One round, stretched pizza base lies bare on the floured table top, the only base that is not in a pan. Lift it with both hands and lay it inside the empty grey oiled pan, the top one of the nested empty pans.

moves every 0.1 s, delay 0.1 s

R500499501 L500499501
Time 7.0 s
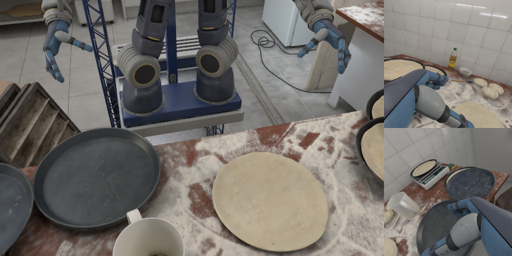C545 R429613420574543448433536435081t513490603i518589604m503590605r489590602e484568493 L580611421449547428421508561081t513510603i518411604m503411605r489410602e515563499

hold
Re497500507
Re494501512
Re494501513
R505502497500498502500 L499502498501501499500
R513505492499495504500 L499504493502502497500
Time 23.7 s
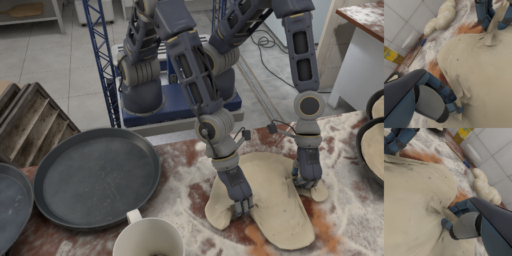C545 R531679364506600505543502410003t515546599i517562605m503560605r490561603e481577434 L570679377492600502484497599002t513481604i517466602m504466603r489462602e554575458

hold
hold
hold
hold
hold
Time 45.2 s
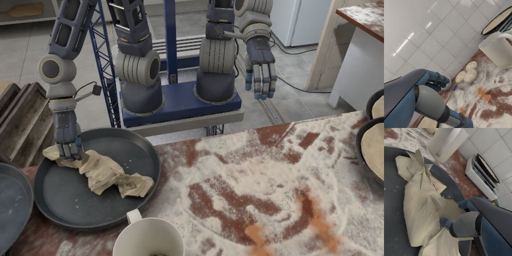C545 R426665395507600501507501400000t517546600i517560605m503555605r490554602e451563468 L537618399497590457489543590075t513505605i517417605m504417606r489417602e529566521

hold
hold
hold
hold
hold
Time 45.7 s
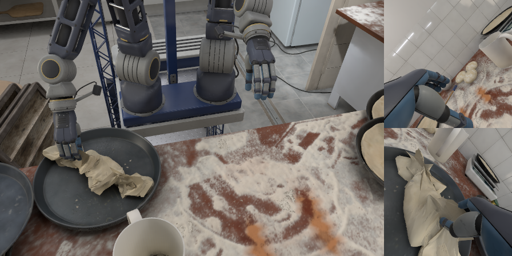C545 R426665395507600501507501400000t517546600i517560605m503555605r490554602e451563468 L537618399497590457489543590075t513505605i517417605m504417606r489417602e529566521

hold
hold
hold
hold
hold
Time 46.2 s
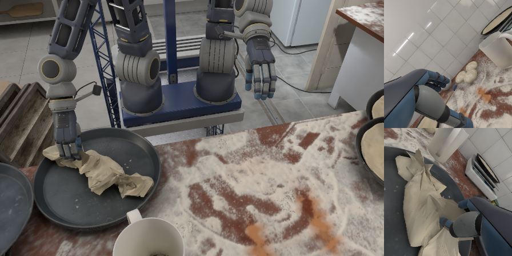C545 R426665395507600501507501400000t517546600i517560605m503555605r490554602e451563468 L537618399497590457489543590075t513505605i517417605m504417606r489417602e529566521

hold
hold
hold
hold
R501499501500499500500
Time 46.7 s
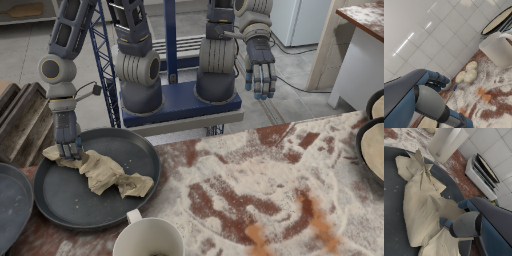C545 R426665395507600501507501400000t517546600i517560605m503555605r490554602e451563468 L537618399497590457489543590075t513505605i517417605m504417606r489417602e529566521

R504494502500495500500
R508489503500490500500
R512485504500486500500
R514483505500484500500
R514485505500483500500
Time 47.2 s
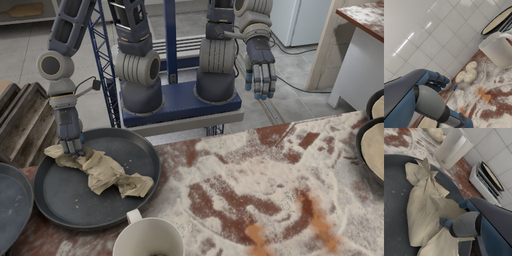C545 R429661395506600502520501402000t517546600i517560605m503555605r490554602e452562471 L537618399497590457489543590075t513505605i517417605m504417606r489417602e529566521

R513489505500483499500
R512496506500483499500
R511503506500483499500
R510513505500484499500
R509521505500486500500
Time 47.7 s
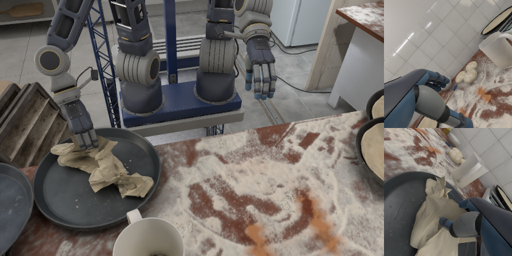C545 R436658398505600504549501413000t518546600i517560605m503554605r490554602e453562471 L537618399497590457489543590075t513505605i517417605m504417606r489417602e529566521

R505524504500492500500
R502522503500497500500
R500514502
hold
R501504501t498515491
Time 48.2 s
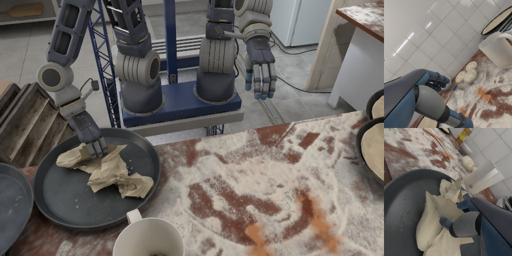C545 R438667399505600504560501420000t518546600i517560605m503554605r490554602e450563463 L537618399497590457489543590075t513505605i517417605m504417606r489417602e529566521

hold
hold
hold
hold
hold
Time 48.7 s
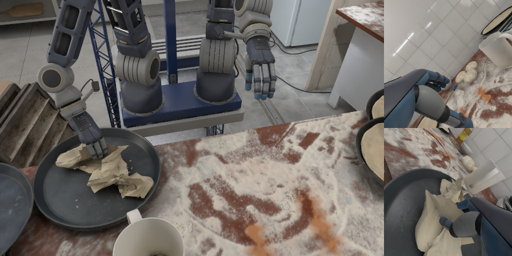C545 R438668399505600505560501420000t518546600i517560605m503554605r490554602e450564463 L537618399497590457489543590075t513505605i517417605m504417606r489417602e529566521

hold
hold
hold
hold
hold
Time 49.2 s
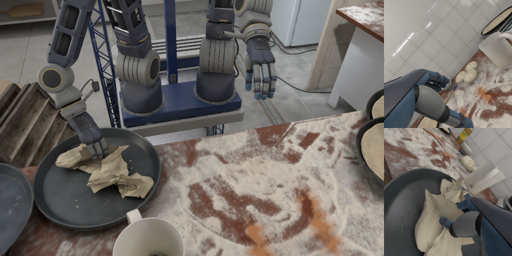C545 R438668399505600505560501420000t519546600i517560605m503554605r490554602e449564463 L537618399497590457489543590075t513505605i517417605m504417606r489417602e529566521

hold
hold
hold
hold
hold
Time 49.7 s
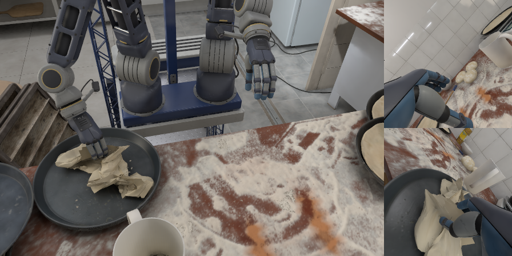C545 R438668399505600505560501420000t519546600i517560605m503554605r490554602e449564463 L537618399497590457489543590075t513505605i517417605m504417606r489417602e529566521

hold
hold
hold
hold
hold
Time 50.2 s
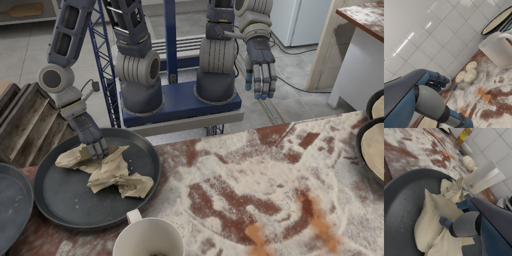C545 R438668399505600505560501420000t519546600i517560605m503554605r490554602e449564462 L537618399497590457489543590075t513505605i517417605m504417606r489417602e529566521

hold
hold
hold
hold
hold
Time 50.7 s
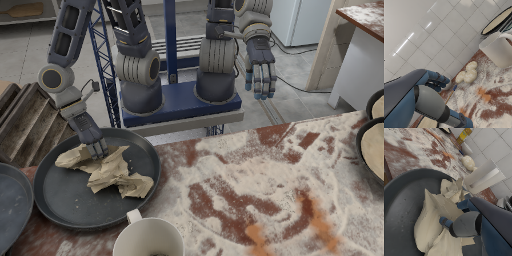C545 R438668399505600505561501420000t519546600i517560605m503554605r490554602e449564462 L537618399497590457489543590075t513505605i517417605m504417606r489417602e529566521

hold
hold
hold
hold
hold
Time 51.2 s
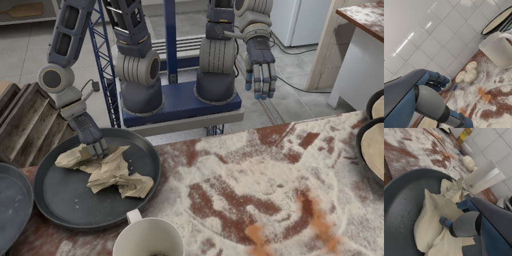C545 R438668399505600505561501420000t519546600i517560605m503554605r490554602e449564462 L537618399497590457489543590075t513505605i517417605m504417606r489417602e529566521

hold
hold
hold
hold
hold
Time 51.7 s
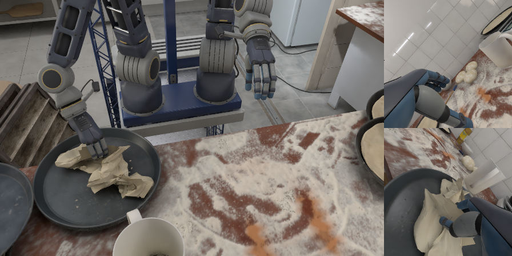C545 R438668399505600505561501420000t519546600i517560605m503554605r490554602e449564462 L537618399497590457489543590075t513505605i517417605m504417606r489417602e529566521

hold
hold
hold
hold
hold
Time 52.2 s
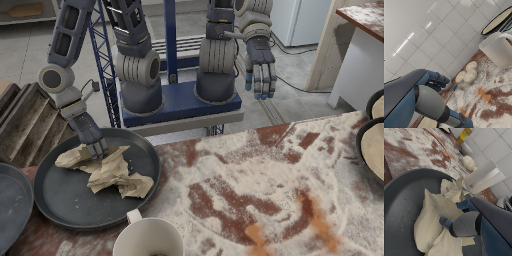C545 R438668399505600505561501420000t519546600i517560605m503554605r490554602e449564462 L537618399497590457489543590075t513505605i517417605m504417606r489417602e529566521

hold
hold
hold
hold
R500499501500500500500
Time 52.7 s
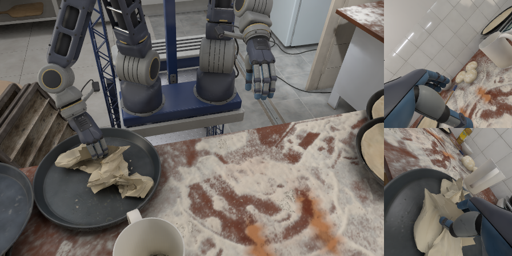C545 R438668399505600505561501420000t519546600i517560605m503554605r490554602e449564462 L537618399497590457489543590075t513505605i517417605m504417606r489417602e529566521

hold
hold
hold
hold
Rt497511493i500489497m501495498r500502500
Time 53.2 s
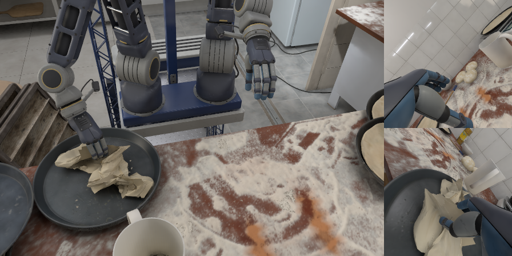C545 R438668399505600505561501421000t519546600i517560605m503554605r490554602e450564463 L537618399497590457489543590075t513505605i517417605m504417606r489417602e529566521

Rt495490504i501501501m500508501r499512501
Rt494462507i501516502m500519502r500522501
Rt494452505i501522501m500524502r500525500
Rt497457501i501525499
Rt499477497i501520496m500516498r500509498
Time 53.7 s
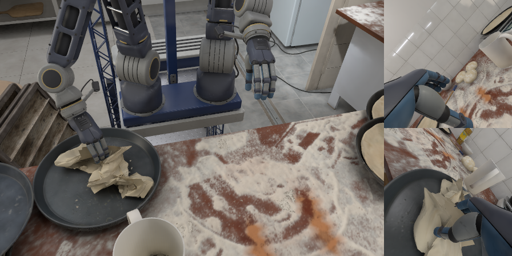C545 R438668399505600505561501421039t514518607i517570607m503569607r490574604e450564463 L537618399497590457489543590075t513505605i517417605m504417606r489417602e529566521

Rt500491498i501517495m500508498r500504499
Ri500514496
hold
hold
Ri500504498
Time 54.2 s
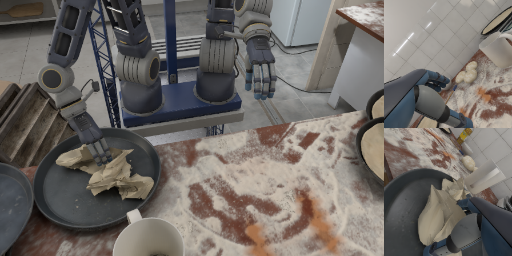C545 R438668399505600505561501421077t513496604i518588604m503583605r490584602e449564463 L537618399497590457489543590075t513505605i517417605m504417606r489417602e529566521

Ri500503498
Ri500502498
Ri500502499
Ri500501500
hold
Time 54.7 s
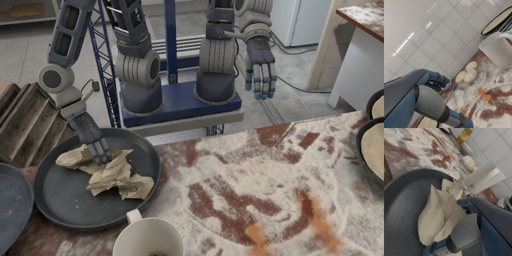C545 R438668399505600505561501420077t513496604i518587604m503583605r490584602e449564462 L537618399497590457489543590075t513505605i517417605m504417606r489417602e529566521

Ri500500501
Ri501500500
Ri501499500
hold
hold
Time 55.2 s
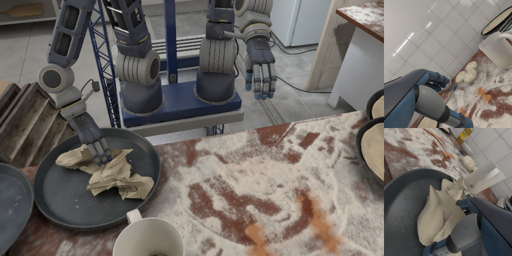C545 R438668399505600505561501420076t513496604i518585605m503583605r490584602e450564463 L537618399497590457489543590075t513505605i517417605m504417606r489417602e529566521

Ri500500501e504500497
hold
hold
R499491501i499500500
R499480501
